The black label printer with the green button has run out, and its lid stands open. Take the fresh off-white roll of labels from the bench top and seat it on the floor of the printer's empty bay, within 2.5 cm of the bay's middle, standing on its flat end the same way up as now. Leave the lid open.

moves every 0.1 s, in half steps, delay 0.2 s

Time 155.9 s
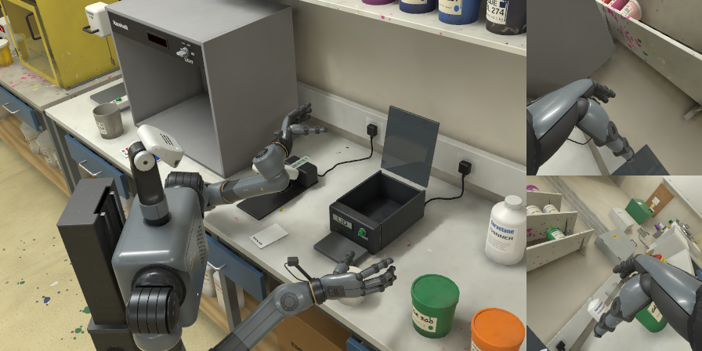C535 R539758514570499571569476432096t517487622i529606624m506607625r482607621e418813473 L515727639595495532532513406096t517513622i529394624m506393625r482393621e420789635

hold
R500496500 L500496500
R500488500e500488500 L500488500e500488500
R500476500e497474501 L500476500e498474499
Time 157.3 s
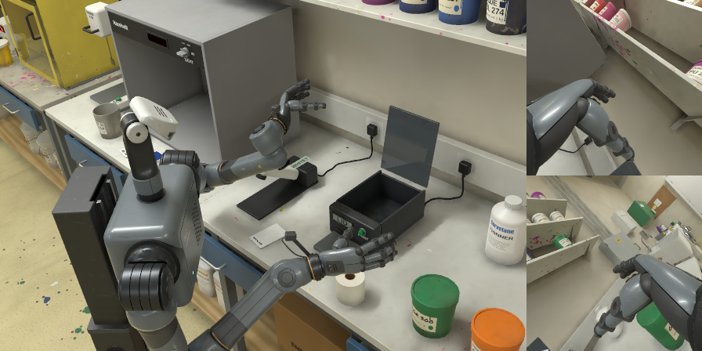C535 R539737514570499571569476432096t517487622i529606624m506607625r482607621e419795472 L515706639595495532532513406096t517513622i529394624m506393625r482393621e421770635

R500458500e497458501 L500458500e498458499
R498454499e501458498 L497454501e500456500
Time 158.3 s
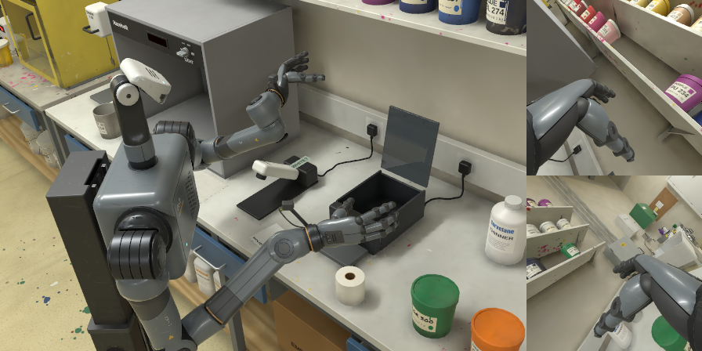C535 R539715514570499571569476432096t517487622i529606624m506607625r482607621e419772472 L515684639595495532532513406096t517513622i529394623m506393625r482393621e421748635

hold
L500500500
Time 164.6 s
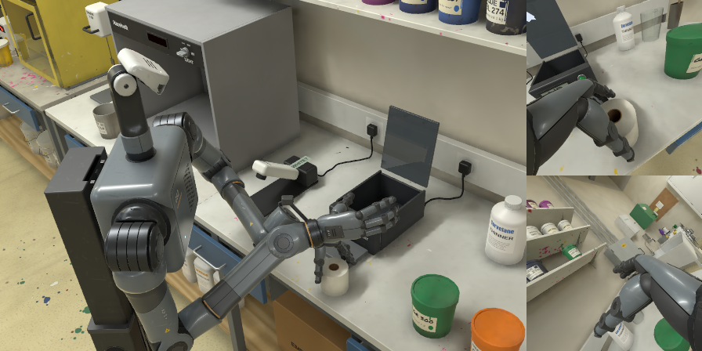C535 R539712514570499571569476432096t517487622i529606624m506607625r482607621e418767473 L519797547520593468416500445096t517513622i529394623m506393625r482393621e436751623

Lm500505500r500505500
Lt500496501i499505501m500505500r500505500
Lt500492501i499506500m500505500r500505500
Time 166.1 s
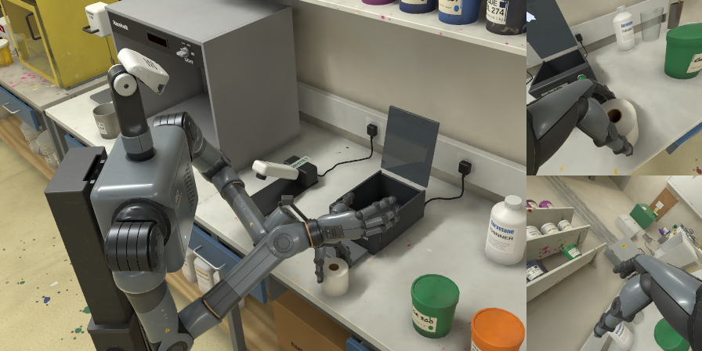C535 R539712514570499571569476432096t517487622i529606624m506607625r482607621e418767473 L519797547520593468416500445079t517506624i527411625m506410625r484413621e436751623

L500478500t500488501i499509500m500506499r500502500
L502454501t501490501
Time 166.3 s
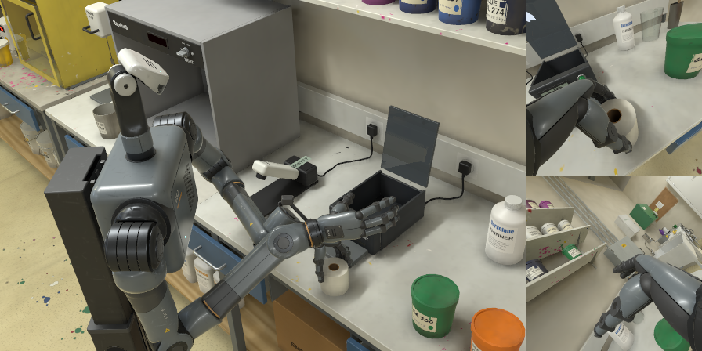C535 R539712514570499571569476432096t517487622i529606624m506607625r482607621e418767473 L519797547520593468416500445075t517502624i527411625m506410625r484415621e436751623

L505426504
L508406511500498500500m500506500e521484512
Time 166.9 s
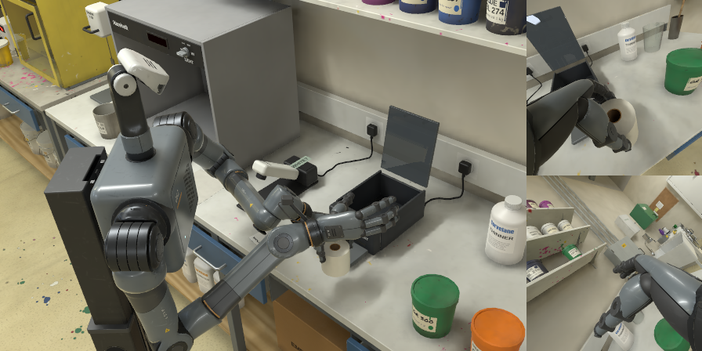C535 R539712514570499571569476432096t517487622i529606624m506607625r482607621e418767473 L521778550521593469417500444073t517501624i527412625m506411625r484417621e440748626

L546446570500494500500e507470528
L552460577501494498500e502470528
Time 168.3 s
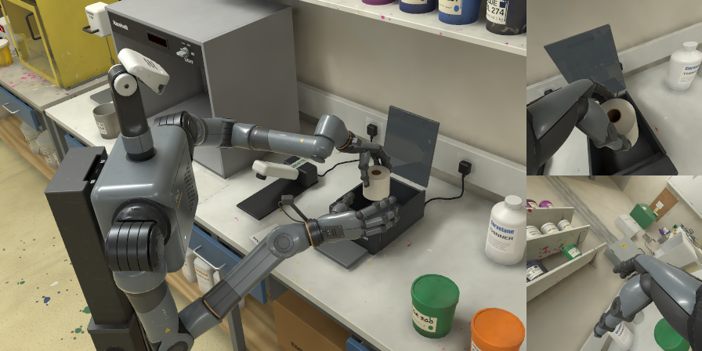C535 R540712514570499571569476432096t517487622i529606624m506607625r482607621e418767473 L559762607524593472424500435073t517501624i527412625m506411625r484417621e444731639

L508500515
hold
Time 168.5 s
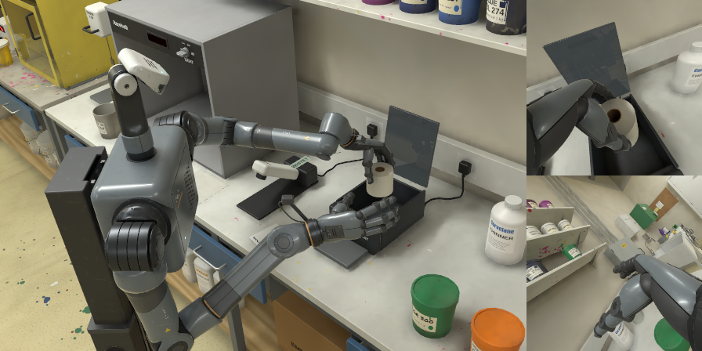C535 R540712514570499571569476432096t517487622i529606624m506607625r482607621e418767473 L562763611524593472425500434073t517501624i527412625m506411625r484417621e446730639

hold
hold
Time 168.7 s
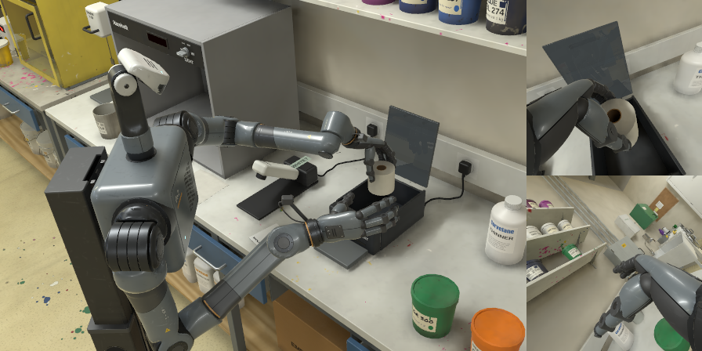C535 R539712514570499571569476432096t517487622i529606624m506607625r482607621e418767473 L563763613524593472425500434073t517501624i527412625m506411625r484417621e446730639

hold
hold
L496498498
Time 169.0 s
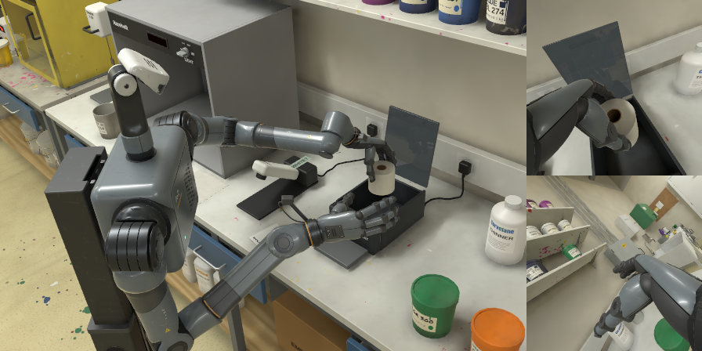C535 R539712514570499571569476432096t517487622i529606624m506607625r482607621e418767473 L563763613525593472425500434073t517501624i527412625m506411625r484417621e446730638

hold
L498498499
hold
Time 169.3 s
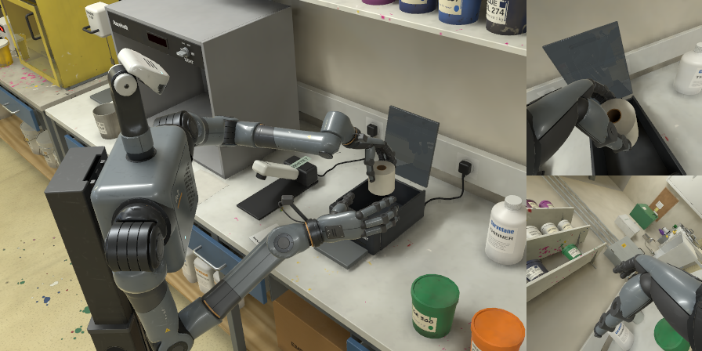C535 R539712514570499571569476432096t517487622i529606624m506607625r482607621e418767473 L563763613525593472425500434073t517501624i527412625m506411625r484417621e446730639

hold
L502514501
L505530504
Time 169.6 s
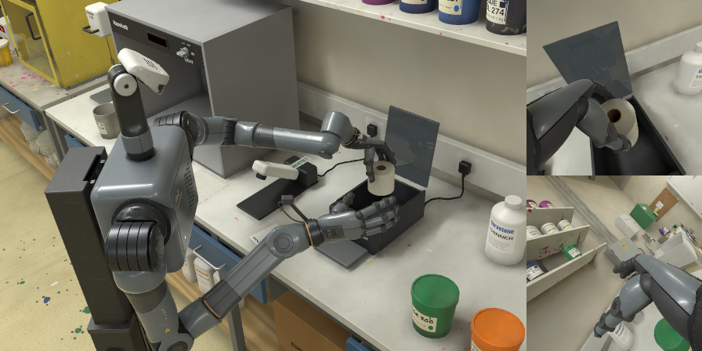C535 R539712514570499571569476432096t517487622i529606624m506607625r482607621e418767473 L563763613525593472425500434073t517501624i527412625m506411625r484417621e446730639

L503546504
L502556501
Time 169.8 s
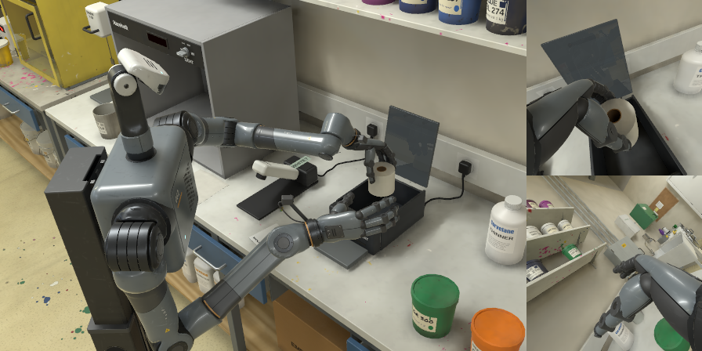C535 R539712514570499571569476432096t517487622i529606624m506607625r482607621e418767473 L563765613524593472425500434073t517501624i527412625m506411625r484417621e446731638

L500562500
L499562502
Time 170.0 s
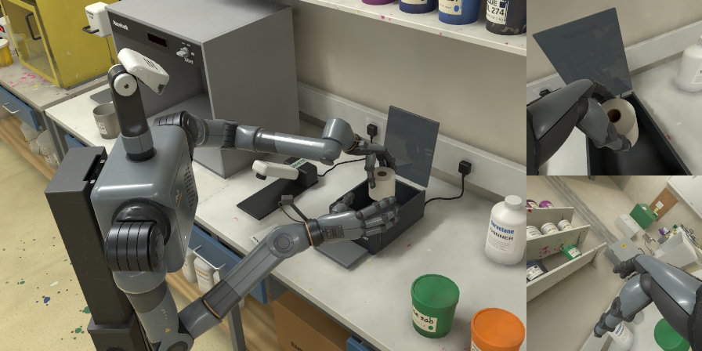C535 R539712514570499571569476432096t517487622i529606624m506607625r482607621e418767473 L563771613524593472425500434073t517501624i527412625m506411625r484417621e446732637

L499560502
L498560499e499516488
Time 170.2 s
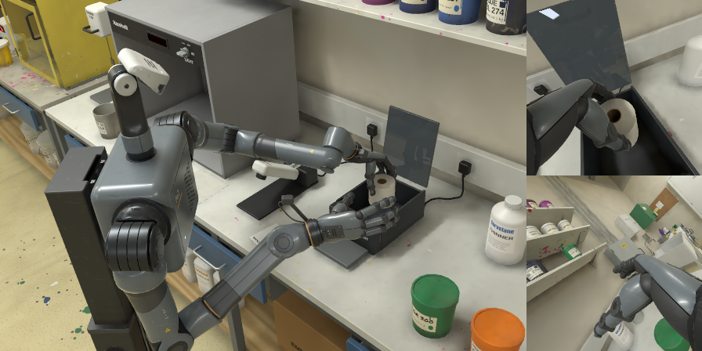C535 R539712514570499571569476432096t517487622i529606624m506607625r482607621e418767473 L563778613524593472425500434073t517501624i527412625m506411625r484417621e445735636

L498552499
L500542500
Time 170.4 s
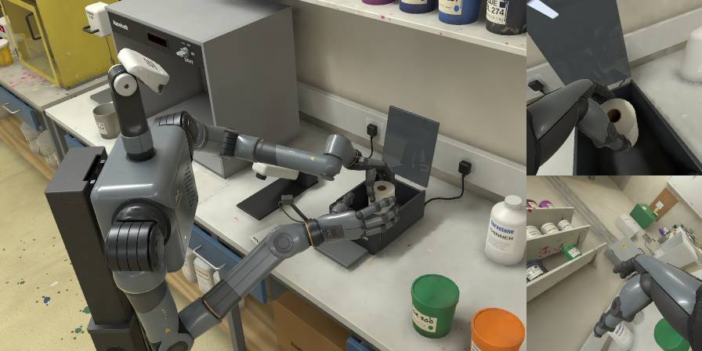C535 R539712514570499571569476432096t517487622i529606624m506607625r482607621e418767473 L563785613524593472425500434073t517501624i527412625m506411625r484417621e445737634

L499534502
L497526501
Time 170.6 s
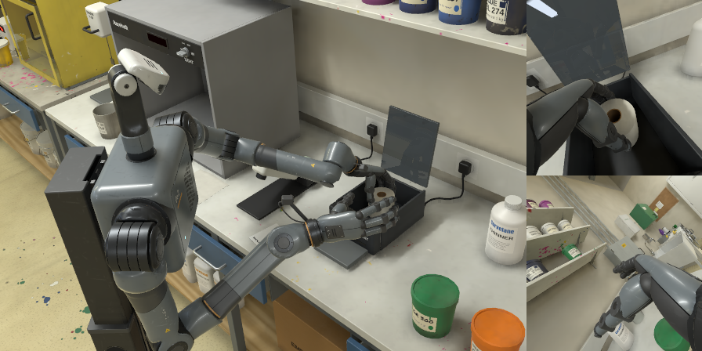C535 R540712514570499571569476432096t517487622i529606624m506607625r482607621e418767473 L563790613524593472425500434073t517501624i527412625m506411625r484417621e445739633

L498516499
L500510500
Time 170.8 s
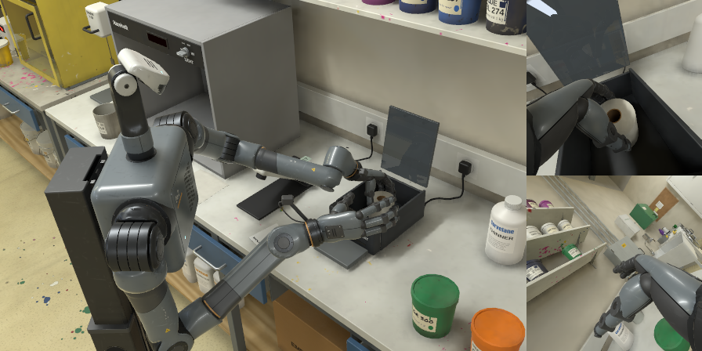C535 R540712514570499571569476432096t517487622i529606624m506607625r482607621e418767473 L563794613525593472425500434073t517501624i527412625m506411625r484417621e445740632

hold
L498500499
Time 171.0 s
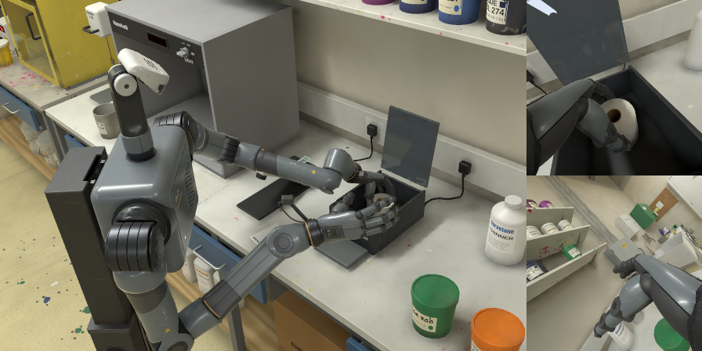C535 R539712514570499571569476432096t517487622i529606624m506607625r482607621e418767473 L563795613525593472425500434073t517501624i527412625m506411625r484417621e445741631

hold
hold
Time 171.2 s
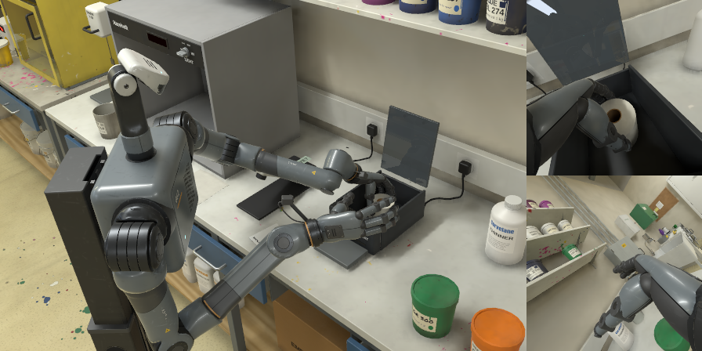C535 R539712514570499571569476432096t517487622i529606624m506607625r482607621e418767473 L564796613525593472425500434073t517501624i527412625m506411625r484417621e445741631

Lt501492501i500506500m500504500
L500500500t500497500i500502500m500501500
Lt500501500i500499500m500499500r500499500
Lt500501500r500498500
Lt500502500i500498500m500498500r500497500
Lt500502501i500497500m500497500r500497500
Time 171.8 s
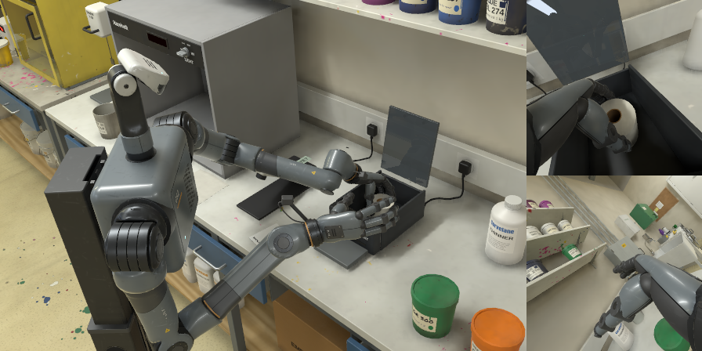C535 R539712514570499571569476432096t517487622i529606624m506607625r482607621e418767473 L563796613525593472425500434076t517503624i527411625m506410625r484416621e445741631

Lt500505500i501492500m500492500r499493500
Lt500508498i501488500m500489500r499486500
Lt500508497r499486500
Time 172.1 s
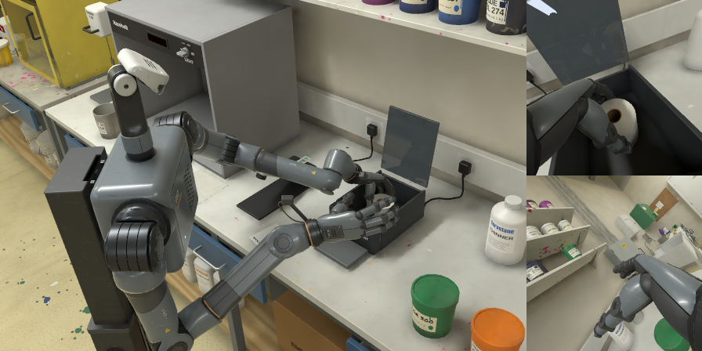C535 R539712514570499571569476432096t517487622i529606624m506607625r482607621e418767473 L563796613525593472425500434079t517505624i528409625m506409625r484414621e445741631

Lr499490500
L500498500t501500500
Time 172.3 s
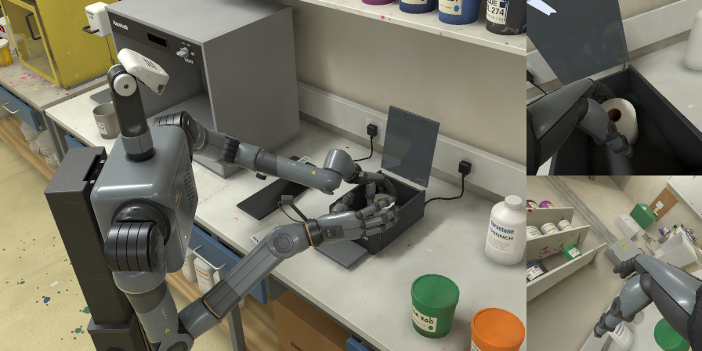C535 R539712514570499571569476432096t517487622i529606624m506607625r482607621e418767473 L563796613525593472425500434090t517509623i528402625m506402625r483408621e445741631

L500482500t500497501r500498500
L498460499t500496502
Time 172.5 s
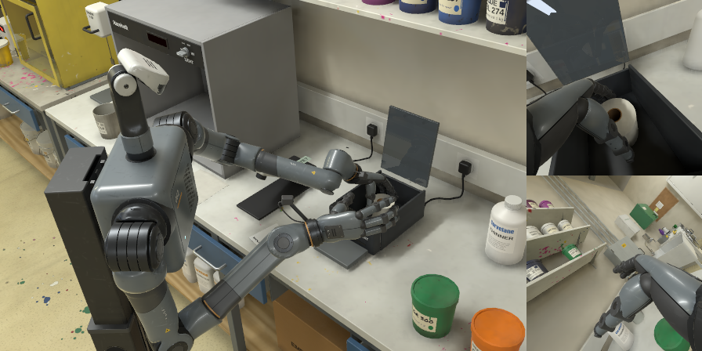C535 R539712514570499571569476432096t517487622i529606624m506607625r482607621e418767473 L563796613525593472425500434096t516513621i529397625m506398625r483399621e445741631

L498432499t500497501
L497414501498500499500e498468528
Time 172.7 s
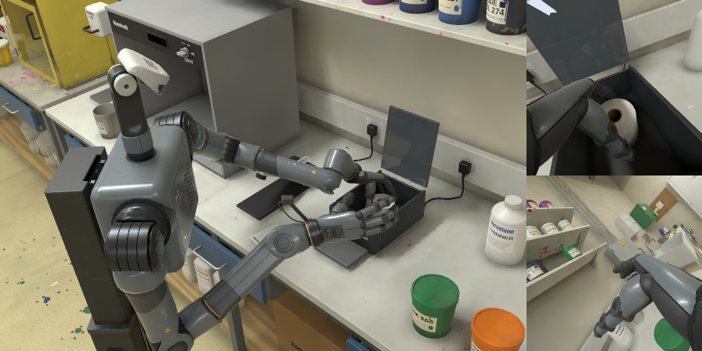C535 R539712514570499571569476432096t517487622i529606624m506607625r482607621e418767473 L563794613525593472425500434096t517512622i529397625m506398625r482398621e445741631

L494408504495500496500e490464531
L488412507491500491500
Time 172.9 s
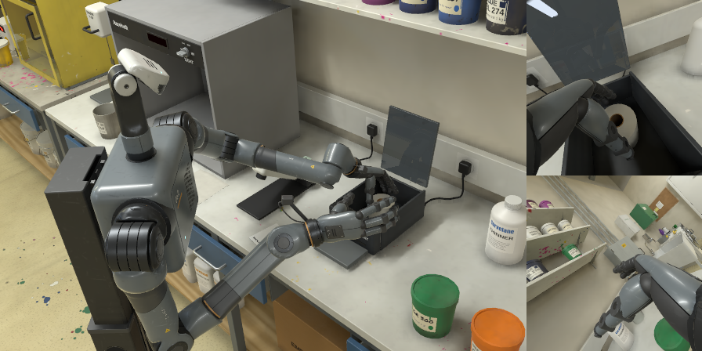C535 R539712514570499571569476432096t517487622i529606624m506607625r482607621e418767473 L563788613525593472425500434096t517510623i529397625m506398625r482398621e444739633

L480424515483502485500
L473436520476502480500
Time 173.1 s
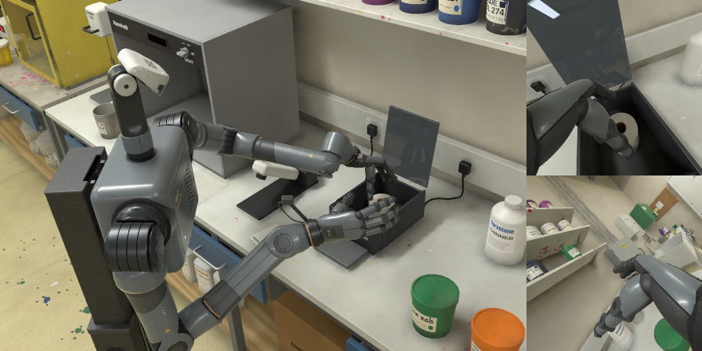C535 R539712514570499571569476432096t517487622i529606624m506607625r482607621e418767473 L563778614526592471425501434095t517509623i529397625m506398625r482398621e443735636

L463446527474500479500
L455450534475500477500
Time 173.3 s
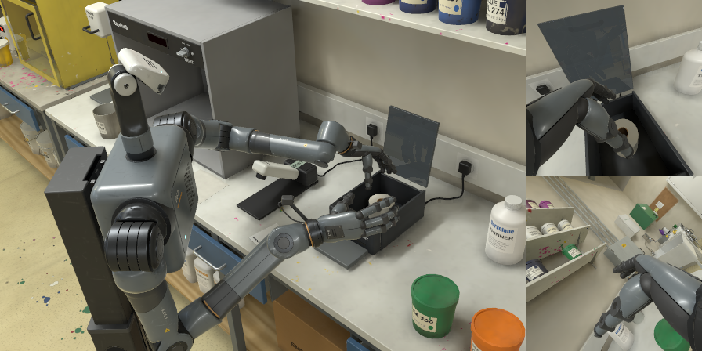C535 R539712514570499571569476432096t517487622i529606624m506607625r482607621e418767473 L561769615531589465425500434095t517509623i529397625m506398625r482398621e439733639

L446458541475500477500
L438464546474502479500
